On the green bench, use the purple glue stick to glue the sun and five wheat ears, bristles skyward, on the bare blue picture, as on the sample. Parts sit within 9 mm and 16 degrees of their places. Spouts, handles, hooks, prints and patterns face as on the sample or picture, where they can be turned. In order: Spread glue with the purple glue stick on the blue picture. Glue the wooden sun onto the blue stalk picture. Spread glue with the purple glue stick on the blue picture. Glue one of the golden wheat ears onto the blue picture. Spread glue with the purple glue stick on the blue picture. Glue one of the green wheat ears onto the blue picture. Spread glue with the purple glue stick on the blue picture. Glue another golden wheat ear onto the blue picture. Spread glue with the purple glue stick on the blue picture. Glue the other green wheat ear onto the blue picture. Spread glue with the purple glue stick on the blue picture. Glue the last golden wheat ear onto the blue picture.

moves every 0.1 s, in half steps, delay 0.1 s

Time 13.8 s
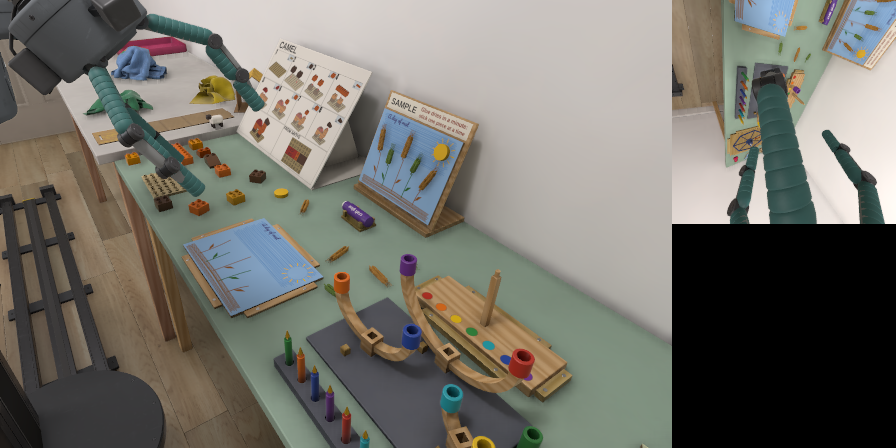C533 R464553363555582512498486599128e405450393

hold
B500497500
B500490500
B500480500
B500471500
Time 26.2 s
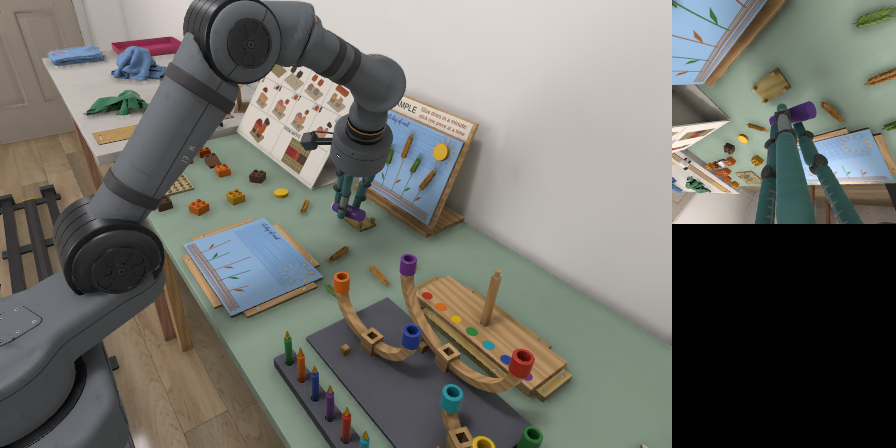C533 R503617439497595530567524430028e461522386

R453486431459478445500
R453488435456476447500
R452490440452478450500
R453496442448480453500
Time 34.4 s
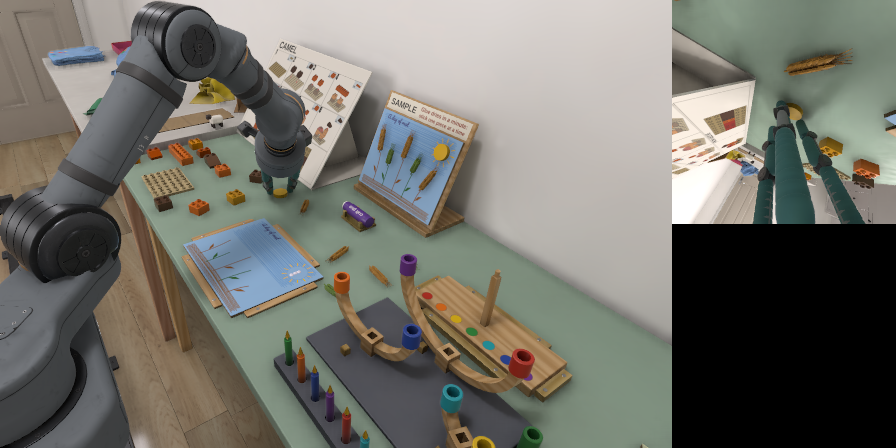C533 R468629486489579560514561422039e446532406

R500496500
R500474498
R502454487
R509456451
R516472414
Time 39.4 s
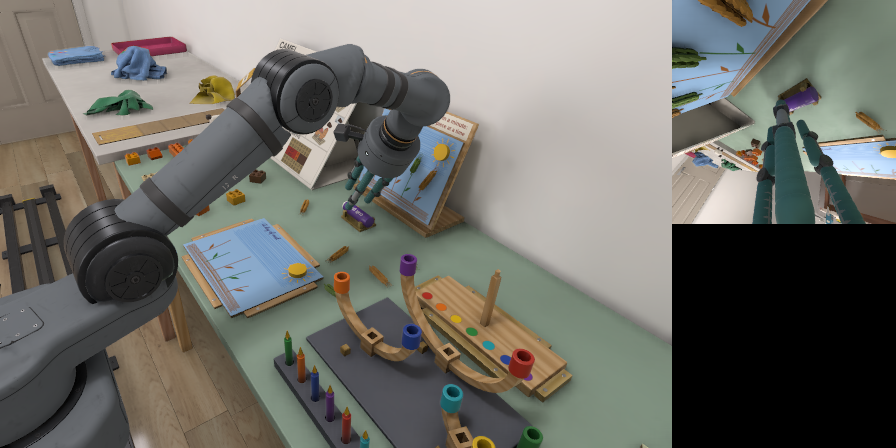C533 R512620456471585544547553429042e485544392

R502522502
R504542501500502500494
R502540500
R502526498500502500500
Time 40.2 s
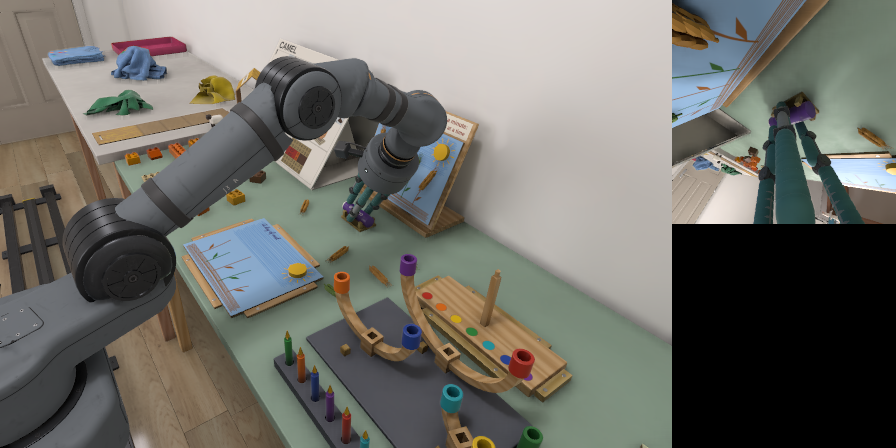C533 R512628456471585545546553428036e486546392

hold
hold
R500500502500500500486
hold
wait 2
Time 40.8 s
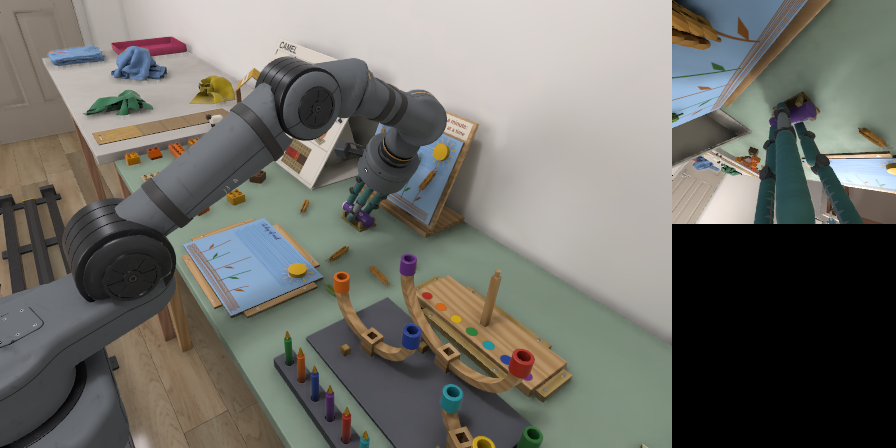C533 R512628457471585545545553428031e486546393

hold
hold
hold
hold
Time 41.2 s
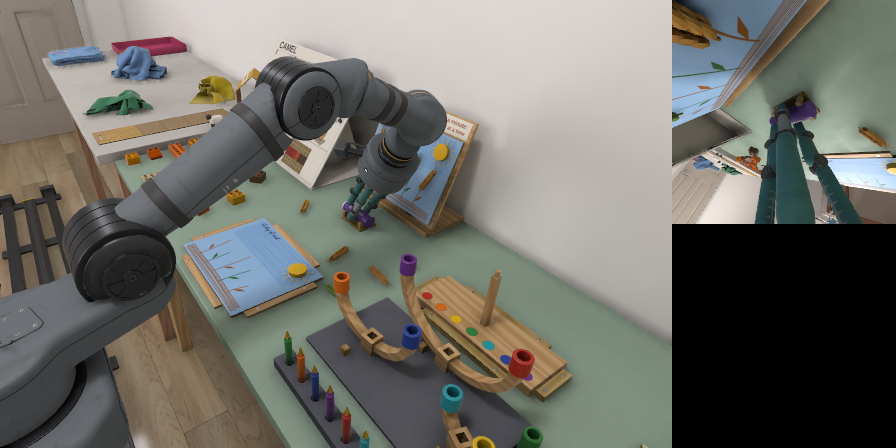C533 R512628457471585545545553429028e486546392

R500486498
R498458498
R476448490498496490500e455454498
R440464474495490474500e402418498
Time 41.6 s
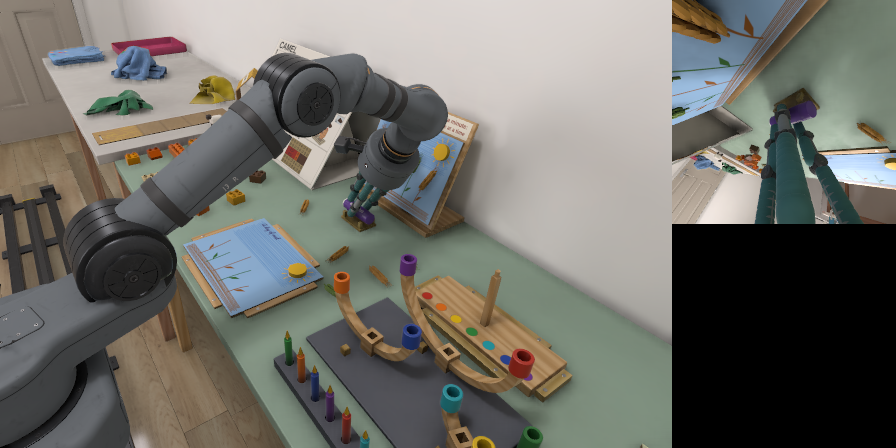C533 R512624456472585545545553428028e485544392

R411478468491482461500
R406484465482474446500
R415486467477470439500
R414488473470468438500
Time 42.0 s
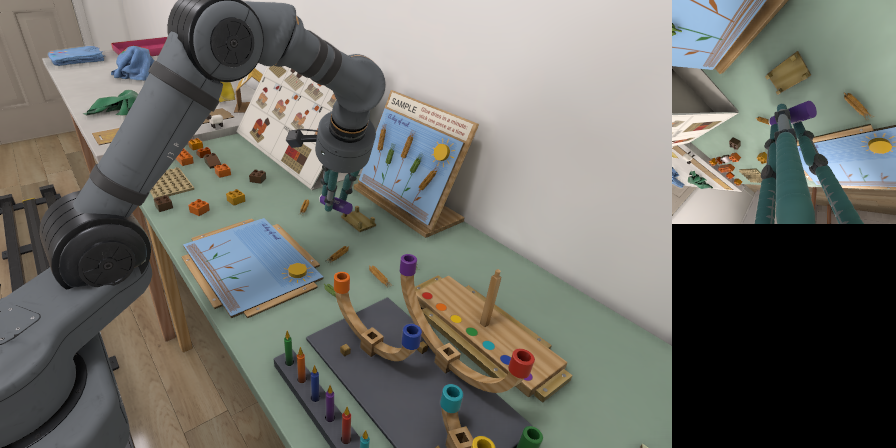C533 R496617450492592538567533433028e459525390

R412488476464468440500
R410488478460468440500
R407490481457468443500
R406496485453468446500
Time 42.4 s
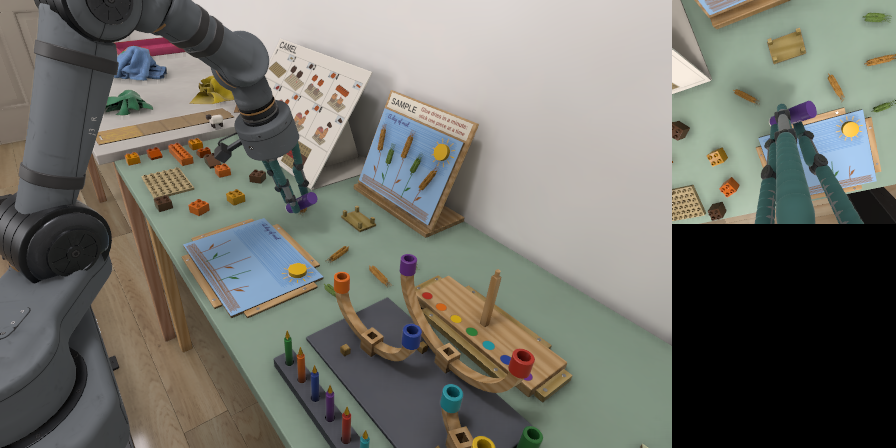C533 R477615445528594518585484451028e425516390

R408502487452472450500
R412512486457478457500
R420518484466484468500
R442518484478490482500
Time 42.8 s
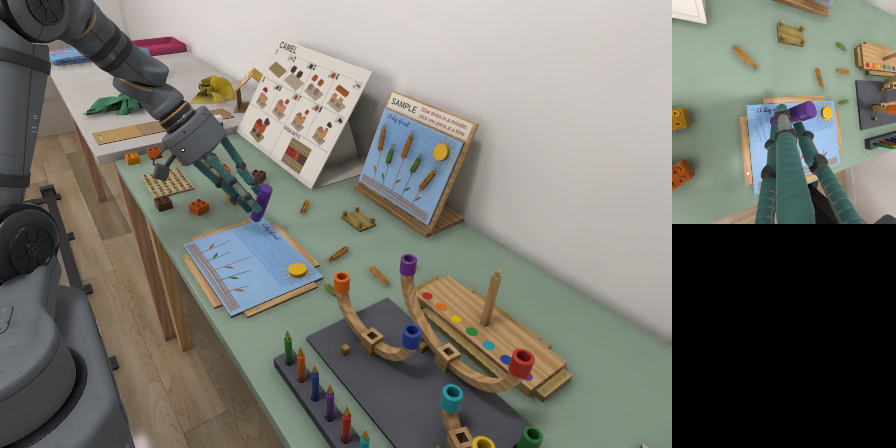C533 R457615441559581497579441482028e402519397

R467514488491496494500
R486508492
hold
hold
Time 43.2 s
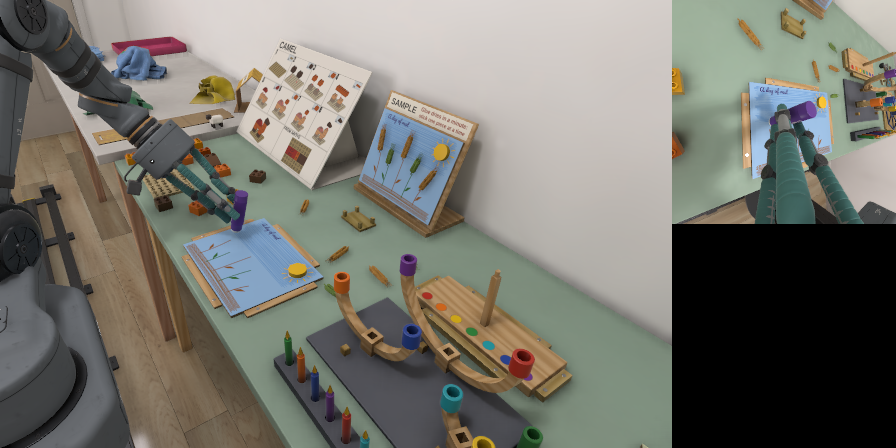C533 R449618439566575493574433492028e394522401

hold
R498512500
R496522503
R503520507
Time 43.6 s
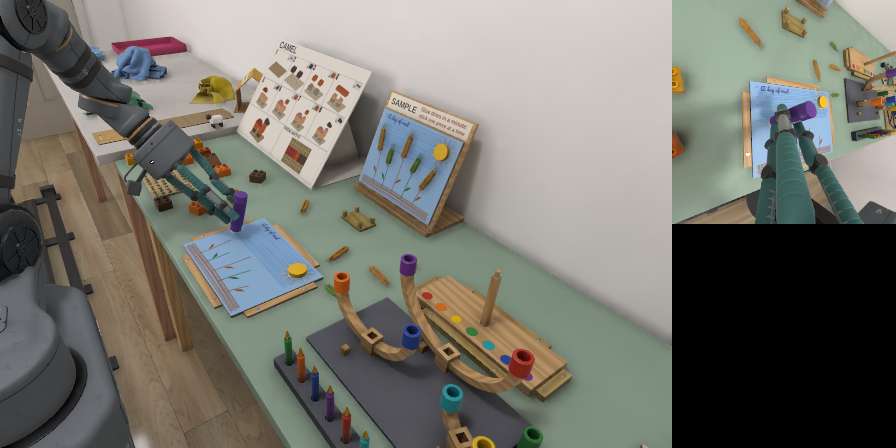C533 R448619439566575493574434492028e394522402

R511510514
R518504519
R523504524
R523504524
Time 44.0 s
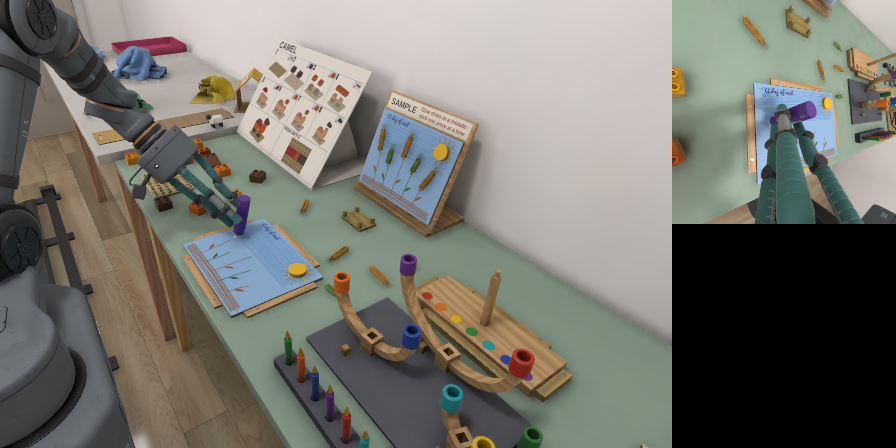C533 R450621441566575492574434492028e396524405

R520504521
R513504514
hold
hold
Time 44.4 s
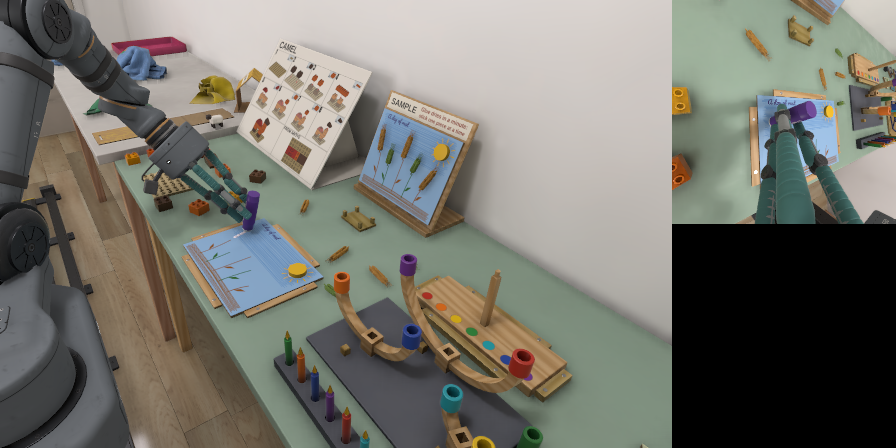C533 R453621445566575492574434492028e398526407

R509480504
R520458509505500503500
R553458511517508515500
R586474513531516527500
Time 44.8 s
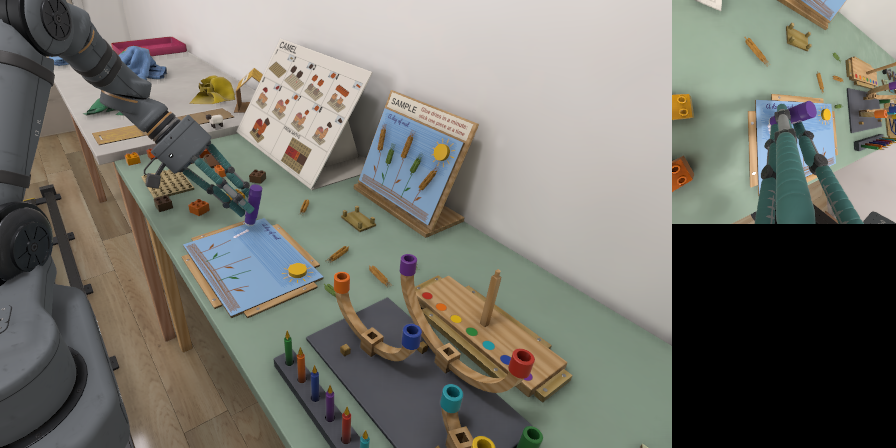C533 R455617446565576493575435491028e400524405

R596490511542522539500e585474456
R585496509547524546500
R579498510546528548500
R581504509542530551500
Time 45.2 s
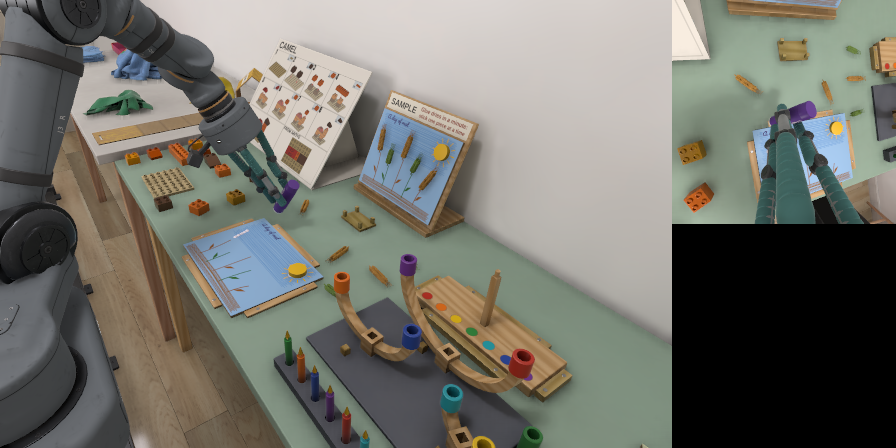C533 R475614448539591511586468459028e423518395

R580508514537530554500
R576508514535530557500
R572508517531530559500
R573506519526530562500
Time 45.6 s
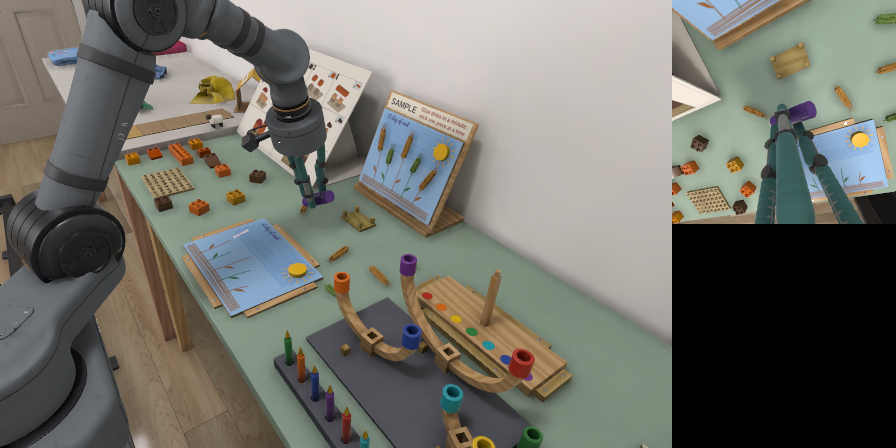C533 R490615450509596527579509439028e444520392

R576506525522528561500
R576508527516524554500
R561516521511516535500
R539526515507508515500
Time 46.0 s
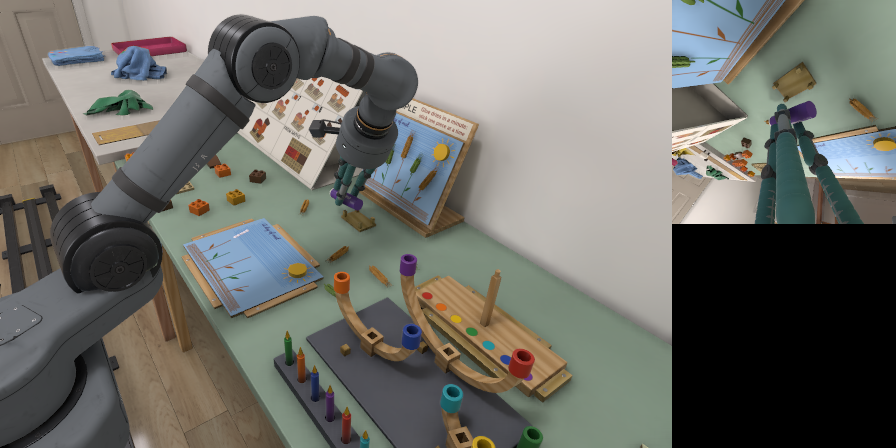C533 R507617455476588541551548429028e477537392

R516534509
R503540504
R500536500
R500524500
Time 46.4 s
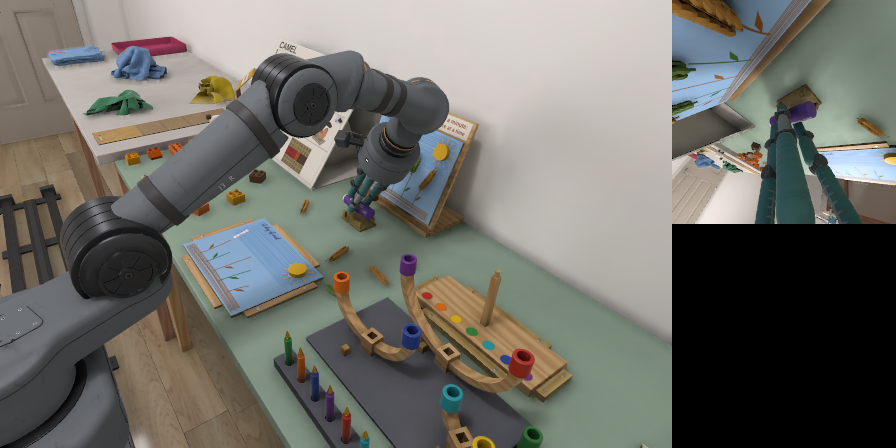C533 R512624457471585545546553429028e485546393

R500512500
hold
R502502500
hold
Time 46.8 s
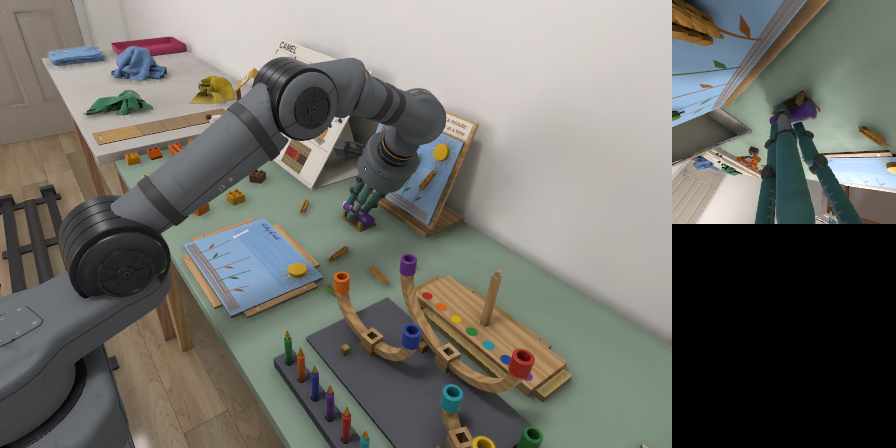C533 R512627457472585545545553428028e485547393

R500500500500500500510
R500500500
hold
hold
R500496500
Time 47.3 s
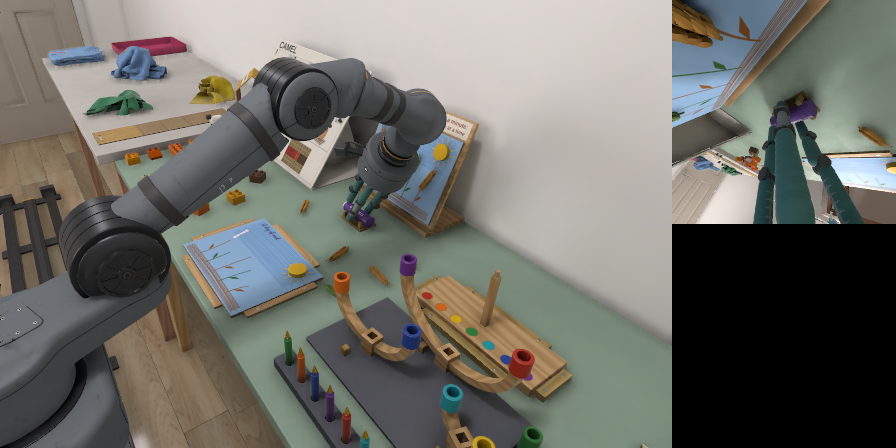C533 R512627457472585545545553428038e485547393

R500472500
R494450503500502500489
R463450511498518498500
R429468521498538498500
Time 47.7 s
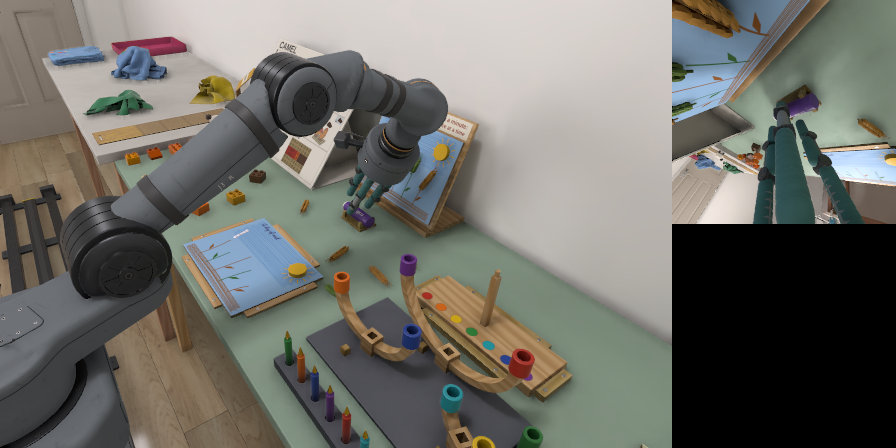C533 R512622457472585545545553428038e484544392

R408490529500558498500
R411510525500570500500e353438507
R420522519502570502500
R428526517506562501500
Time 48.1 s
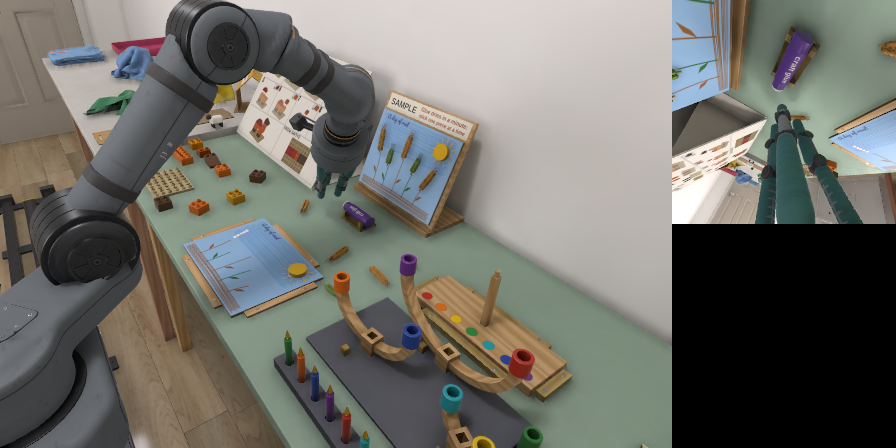C533 R495619462493585553513553416027e457528393

R447524512504540499500
R465520507500520500500
R485512505
hold
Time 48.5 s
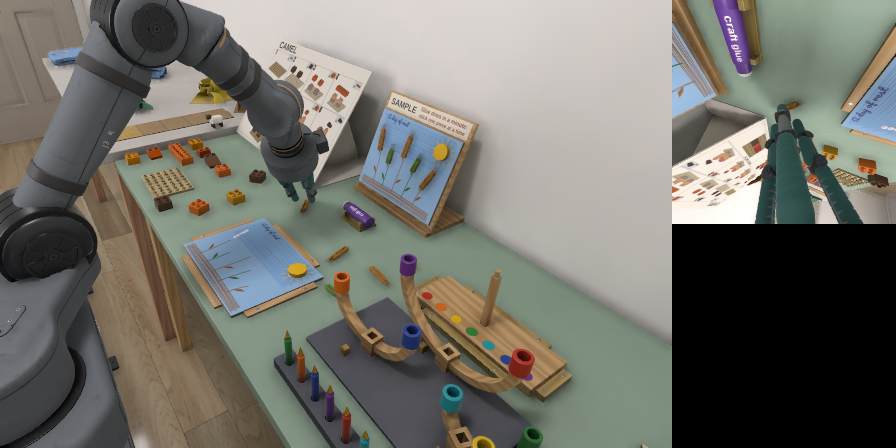C533 R482623465510583555485556419027e440524395

hold
hold
R503514514500502500500
R507528525
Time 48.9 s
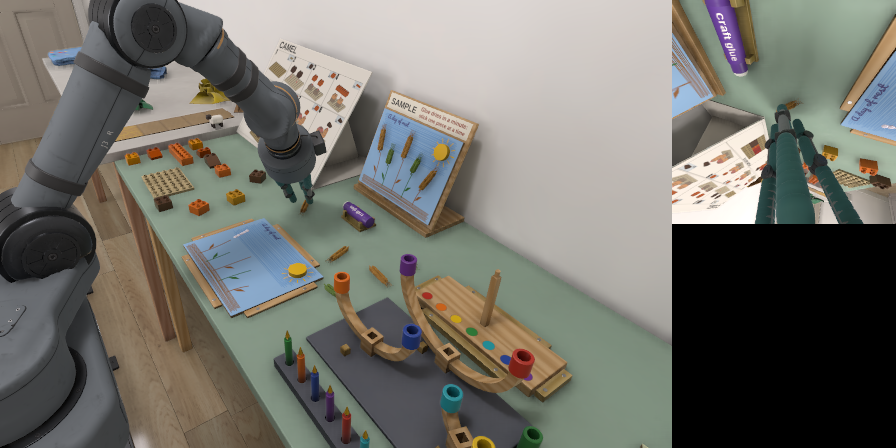C533 R482624465510583555485556418027e439524395

R506530523
R505520513
R501508506
hold
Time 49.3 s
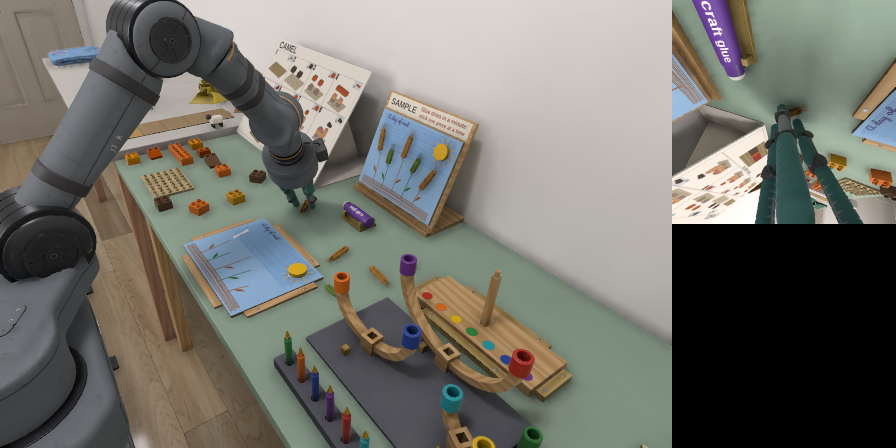C533 R483629470511583554484555418027e442529399

hold
hold
R498500500500500500487
hold
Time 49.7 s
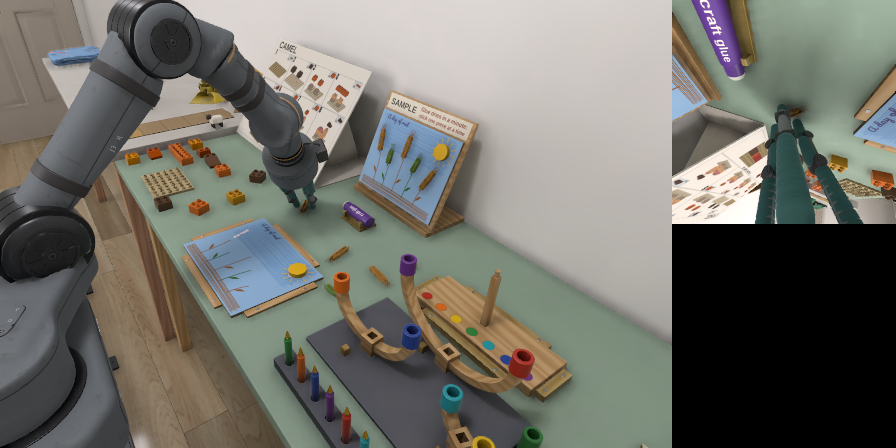C533 R483630470511583555484556418025e442529399

R500500500
hold
hold
hold
R500486498
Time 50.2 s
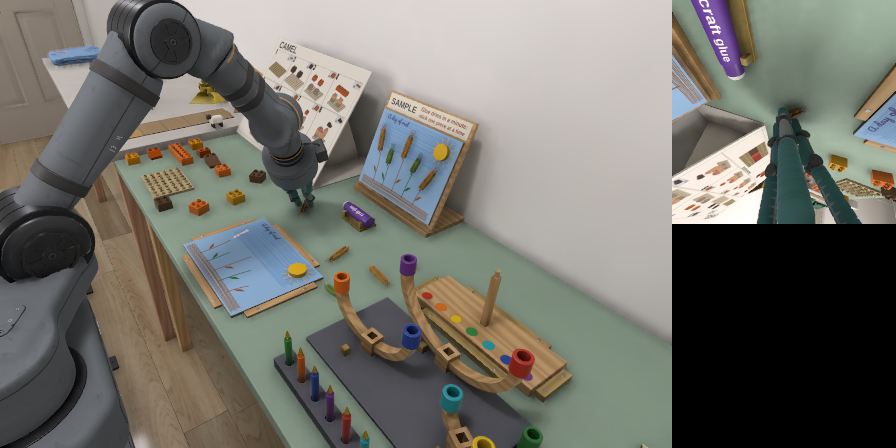C533 R483630470511583555484556418016e442529399

R497460496
R483450487500486500500
R466464472500458500500
R461482467500436500500
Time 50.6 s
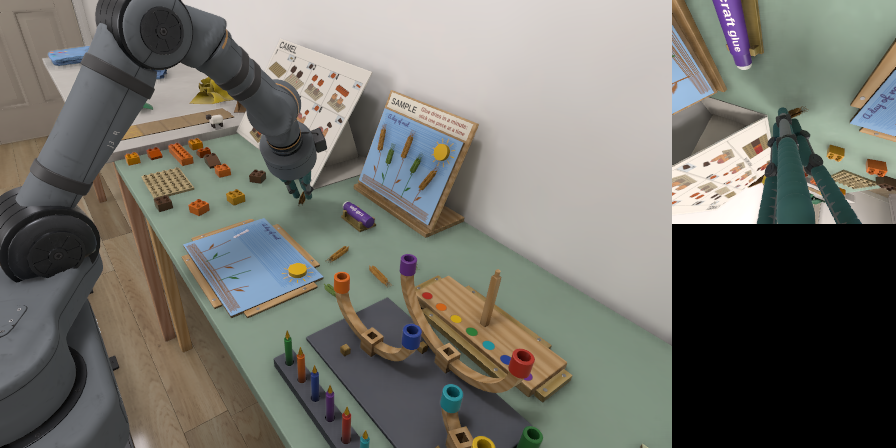C533 R480622468506583555491556417016e441524395

R468494471500424500500
R473500476500418502500
R473502476500416502500
R475500476500416502500
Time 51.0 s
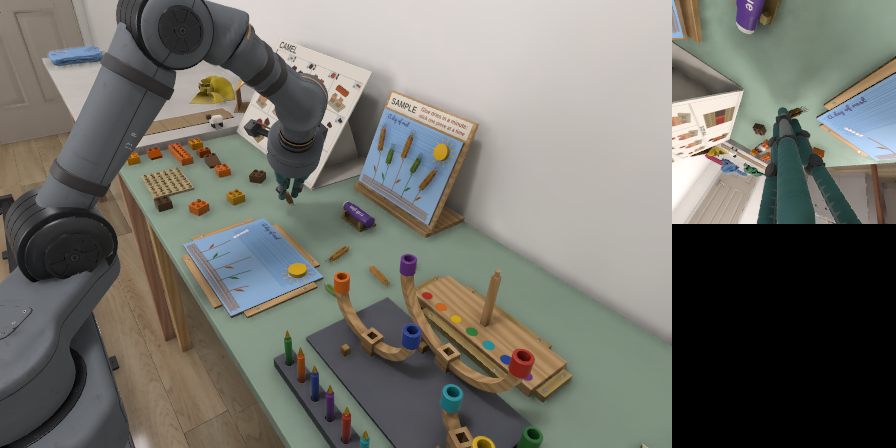C533 R474620462480583552532555423016e450525394

R473500476500418500500
R476502478500418500500
R474502478498420502500
R475502476498420502500
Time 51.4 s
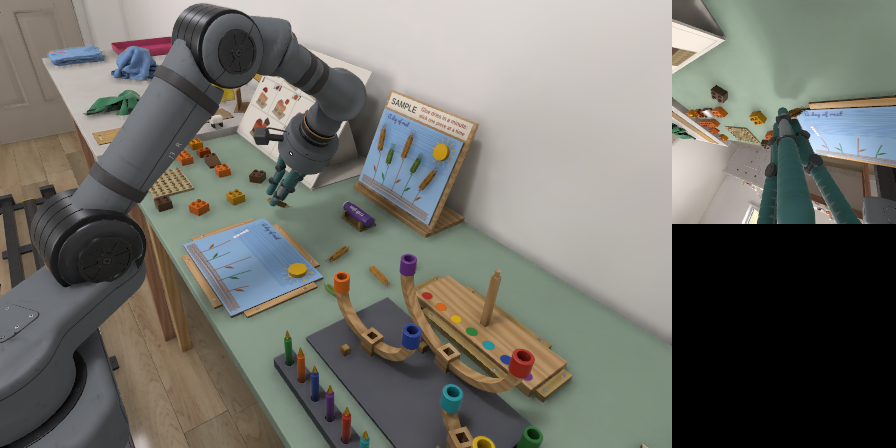C533 R468620457453583529571555456016e463533400

R475500476500420502500
R474500478500420502500
R474502478500420500500
R473502476500420500500
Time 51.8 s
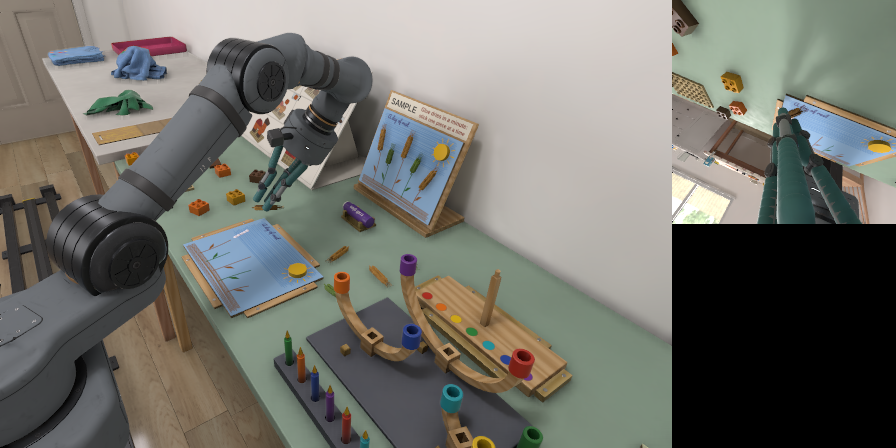C533 R463620452445583496583555505016e468545409

R473500476500420502500
R467506474498428502500
R457514467498442500500
R459518465498462500500
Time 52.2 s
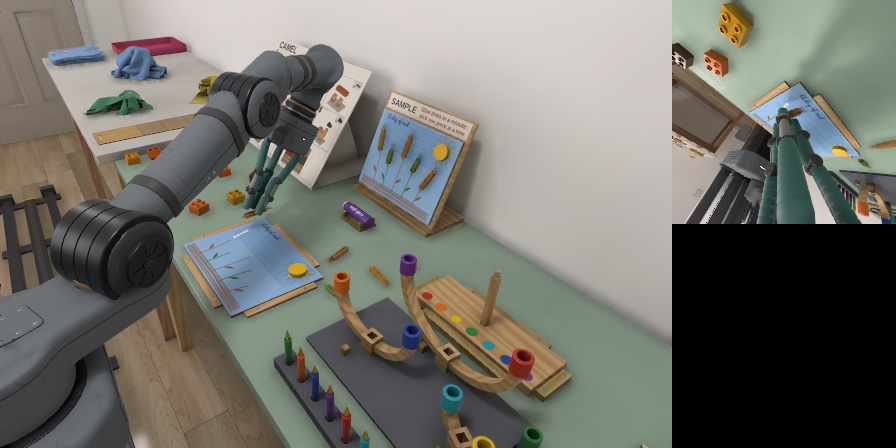C533 R457620447456583466566555550016e463557419

R475522474500484500500
R489520486
R495508495
hold
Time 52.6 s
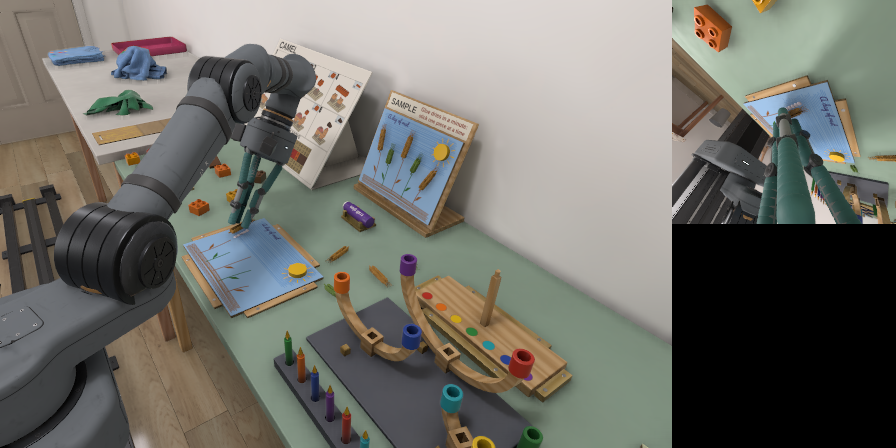C533 R451625441463583459556556561016e457551418

hold
hold
hold
R503510504
R507520505500498500500
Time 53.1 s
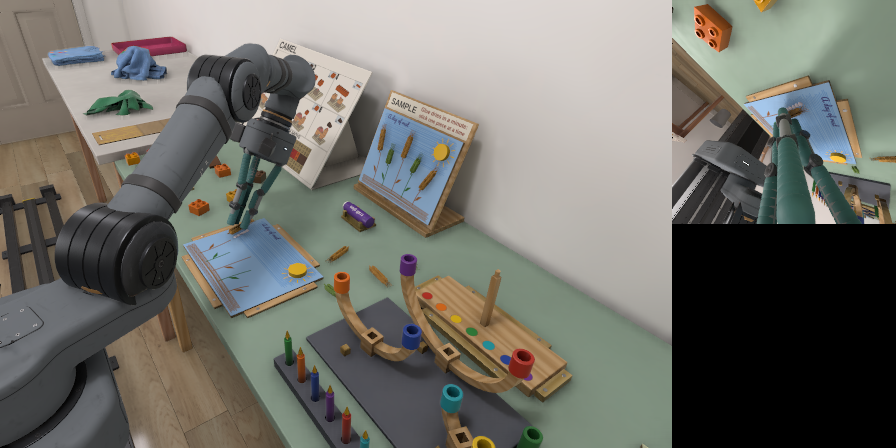C533 R451625441463583459557556561016e457551418

R507520505
R502514502
R500508500
R500506500
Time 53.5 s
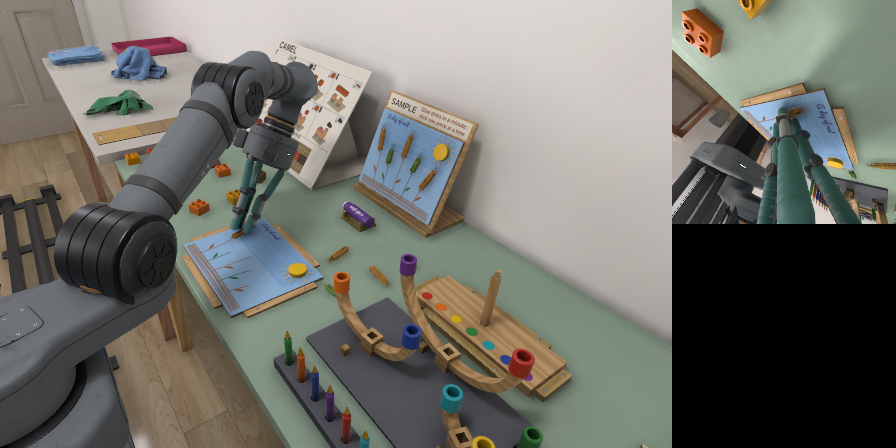C533 R452628442463583459556556561016e458554419

hold
hold
R500504500
R500504500500500500509
R500502500
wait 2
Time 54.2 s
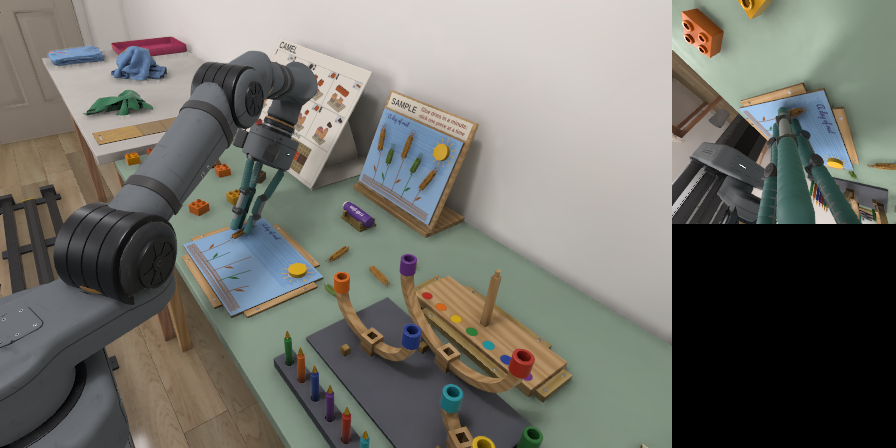C533 R452628442463583459556556561020e458554419

R500496502
R505476507
R517458513500502500517
R538460517501510496500
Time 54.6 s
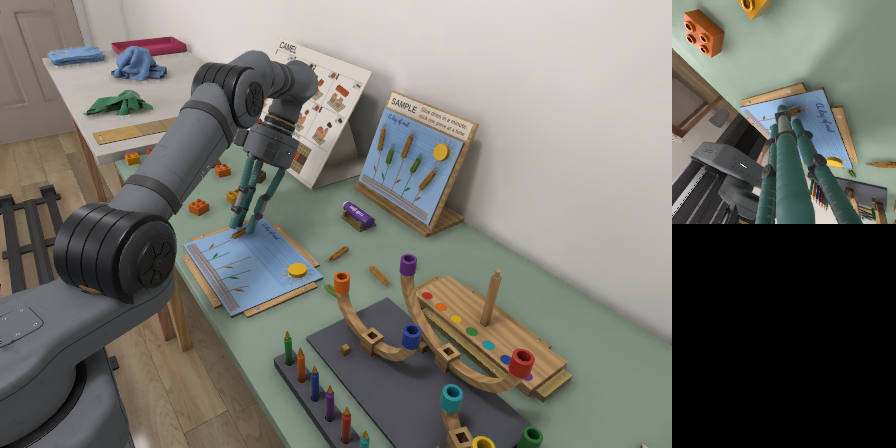C533 R453626443463583459556556561025e458554419

R561470519502520491500
R564480517502528489500e530552507
R552490515502536487500e520526496
R541498511504540487500e506490489
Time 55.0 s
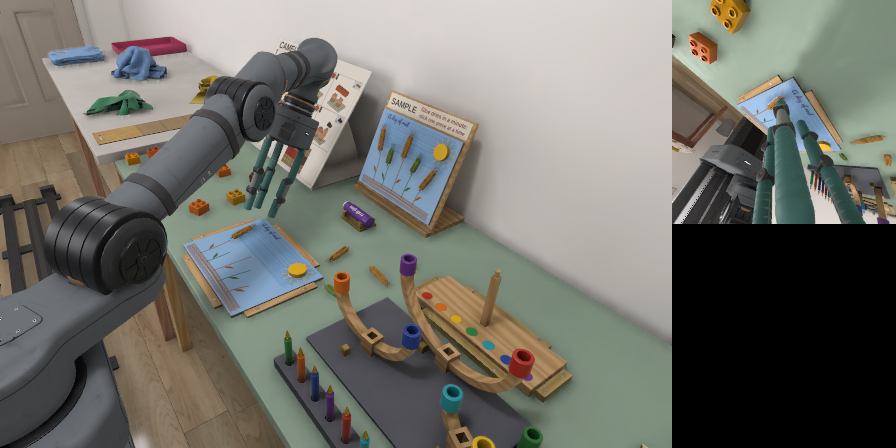C533 R464619446462586465567551554042e463561421

R538498507504540487500e501476482
R546496508506550487500e505478475
R561496511508566486500e512486465
R567496512508576488500
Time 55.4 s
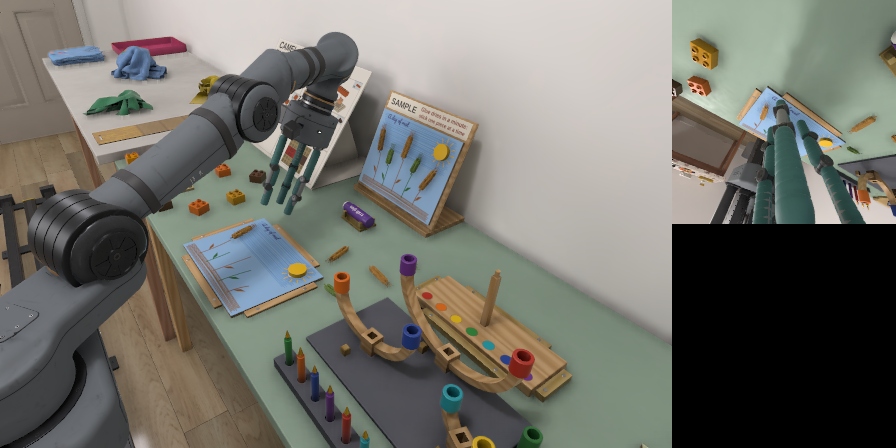C533 R473618448461590481586543529042e464558417

R566496514509578492500
R566498514510578498500
R567498512509578502500e523522459
R569500512510578508500e525516457
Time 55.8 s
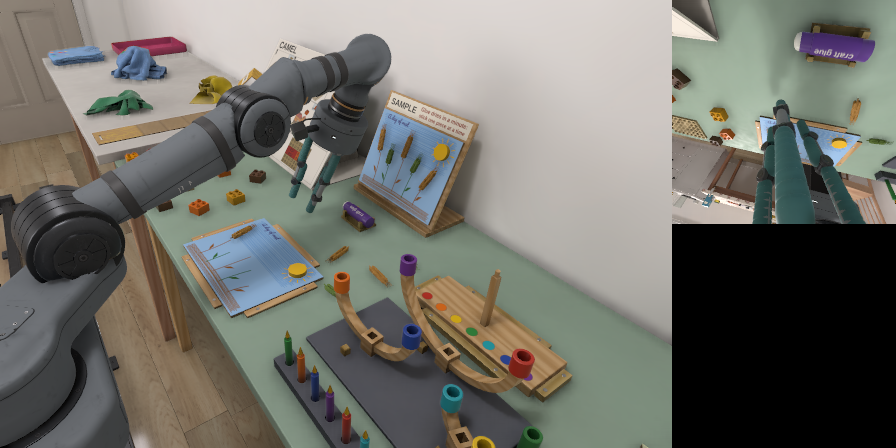C533 R487618451464593510590538478042e469561409

R568502514512578512500e518516456
R568504514511570514500e521518461
R568508516511556514500e531520470
R560510515508538511500e535510481
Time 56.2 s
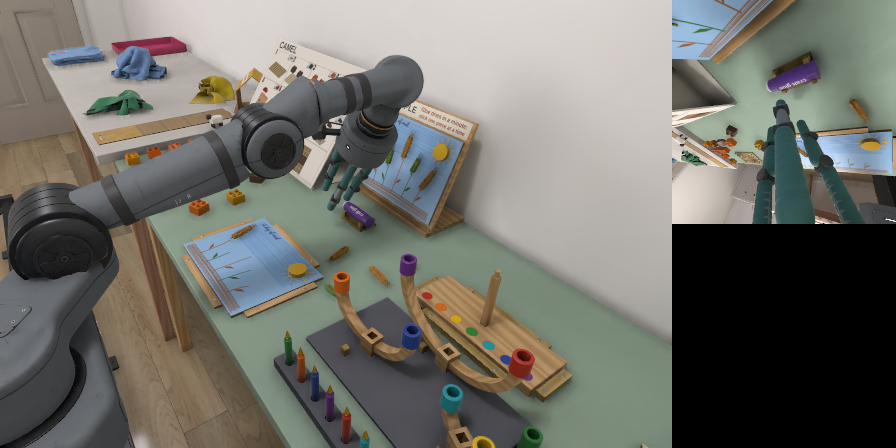C533 R504618454470587538557549434042e477566399

R541508511505518505500e529500491
R521504506502506502500e515502495
hold
hold
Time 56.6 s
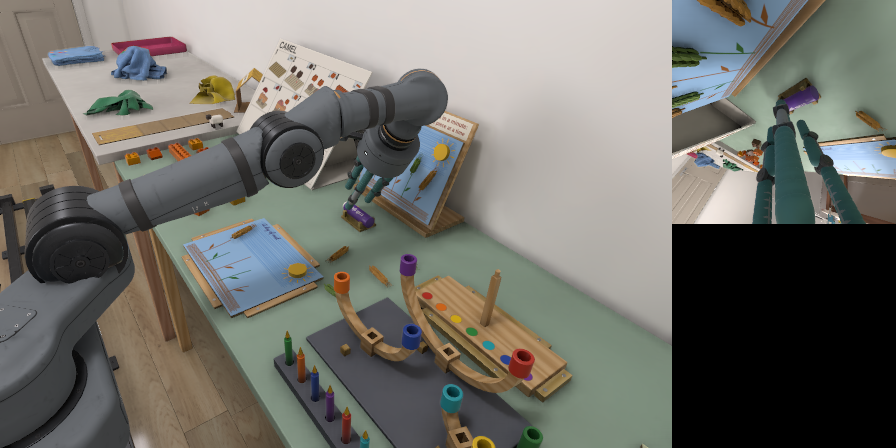C533 R512620456471585545545553428042e481566397

hold
R500504500
R502522500500498500500
R502540498500496500493
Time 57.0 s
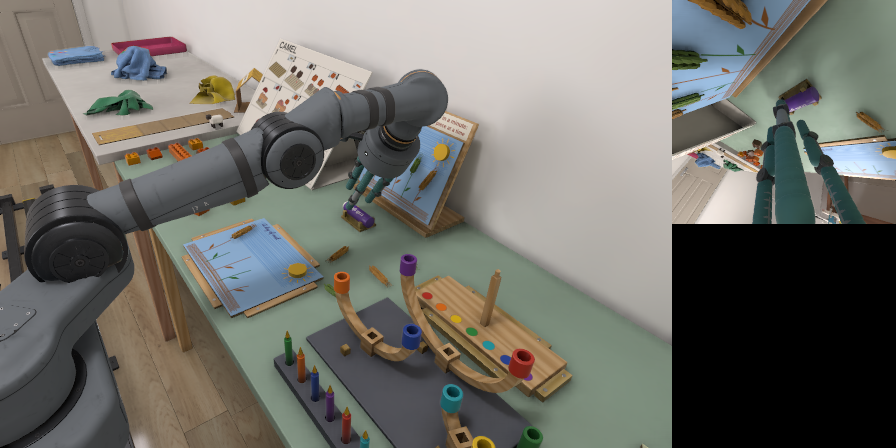C533 R512620456472585545546553428042e481566397

R502538498
R500528500
hold
R500504500
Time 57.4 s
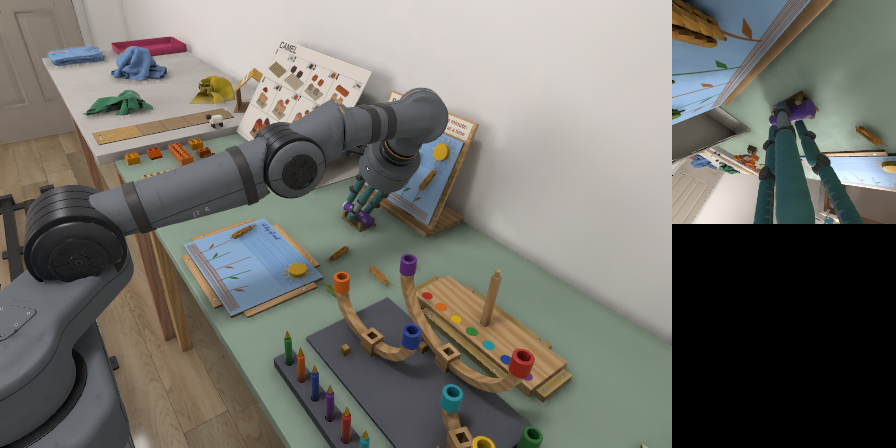C533 R512627456471585544547553429035e481571397

hold
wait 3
R500500500500500500487
hold
hold
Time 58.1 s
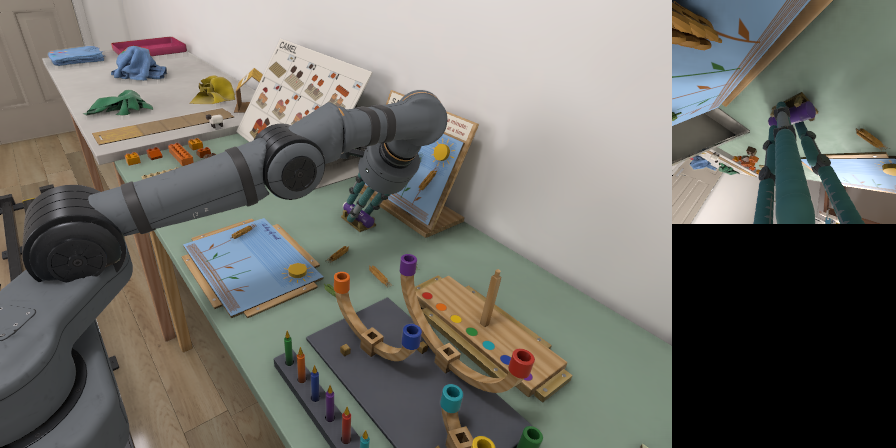C533 R512628456471585544547553429034e481571397

hold
hold
hold
R500502500500500500492
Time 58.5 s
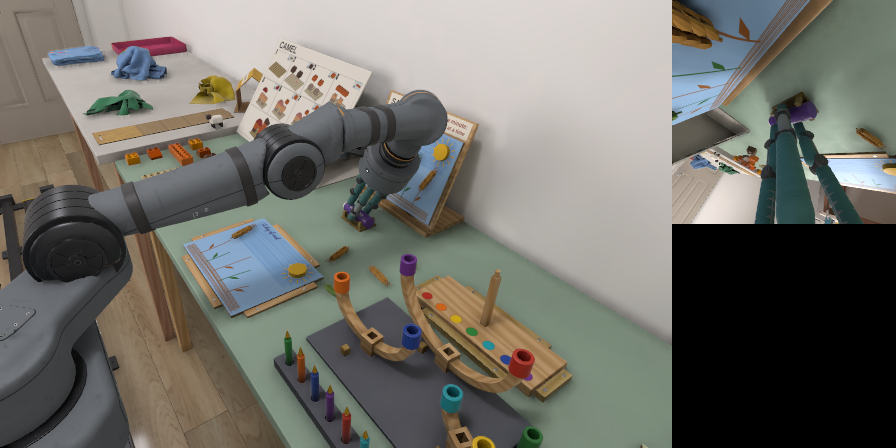C533 R512628456471585544547553429029e481571397

hold
hold
Re498474498
Re500456498
Re500460498
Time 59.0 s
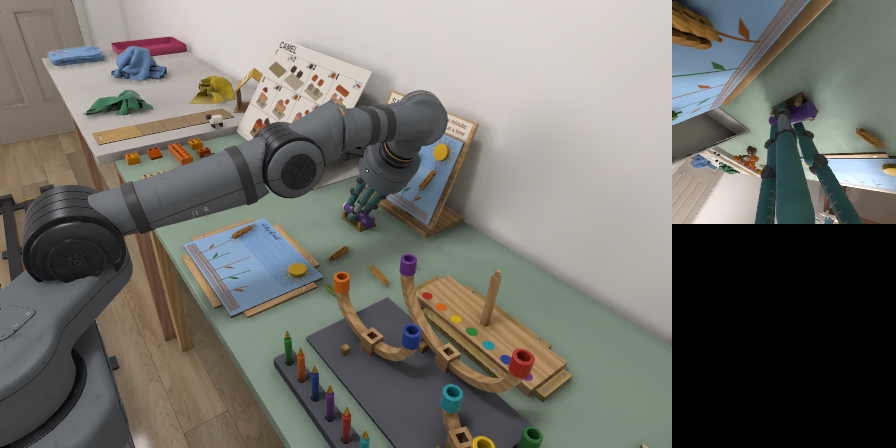C533 R512628456471585545547553430028e481569397

Re502462498
Re501460496
Re503462495
R500498500e507468497
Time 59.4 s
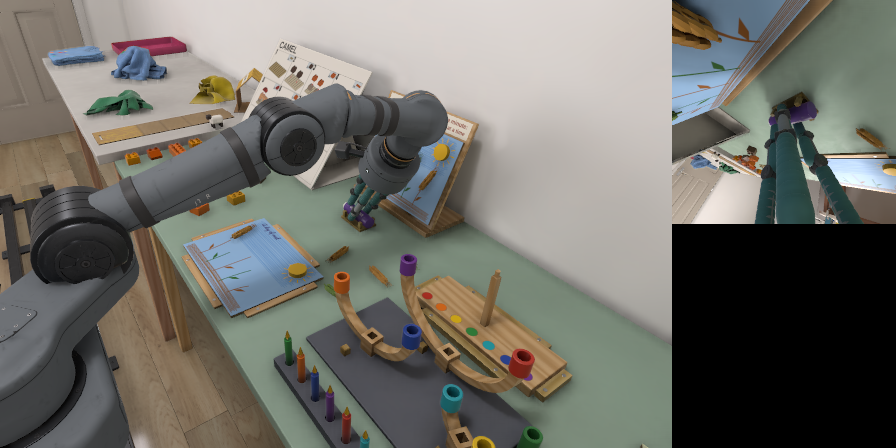C533 R512628456471585545547553430028e481560396

R500476500e503464493
R493452495498500498500
R458450473488500492500
R420464452475500484500
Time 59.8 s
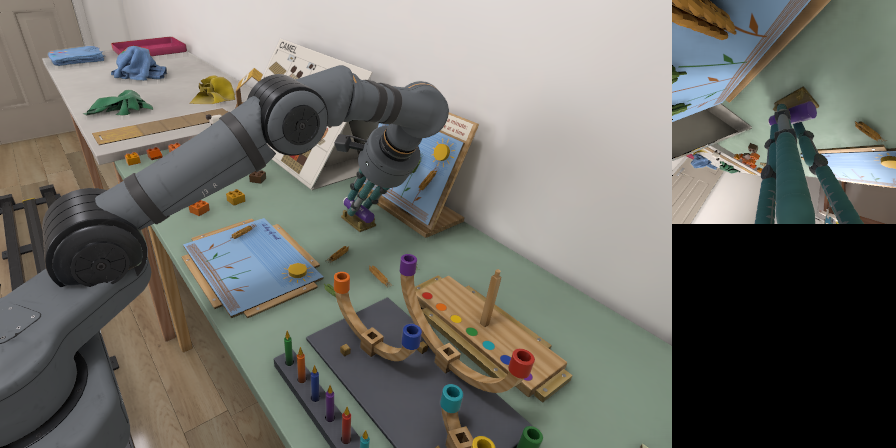C533 R512623456471585544547552429028e481551395

R401476449459500475500
R406482452447500467500
R411484458443500466500
R411486460443500466500
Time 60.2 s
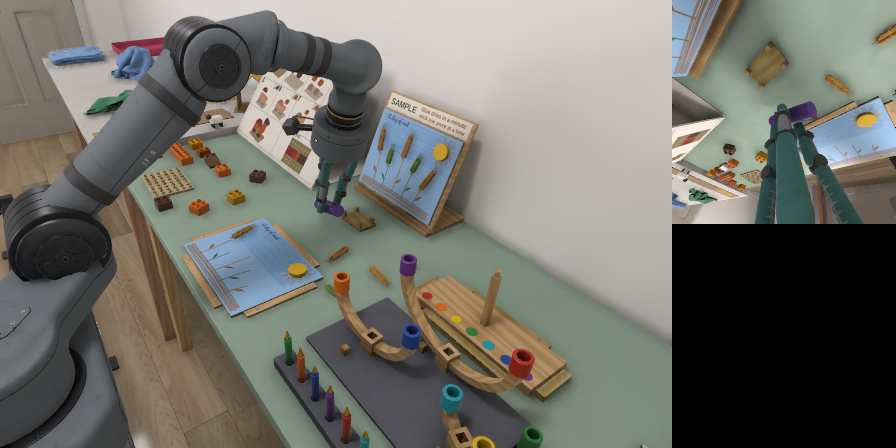C533 R491616444491598515554517418028e447531399

R410488462443500466500
R410490466442500464500
R409498468442500464500
R409506468444500464500
